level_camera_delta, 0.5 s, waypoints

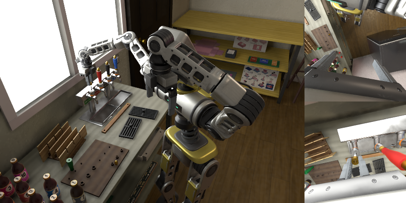R -410 830 1340, -1 100 -1, 39 1 92, 19. L 20 481 651, 0 100 0, 57 0 -82, 110. Base. Camera 1124, -1 59 81, 100 1 0

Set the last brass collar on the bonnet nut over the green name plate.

R501505500500500500481 L500500500 B500500500
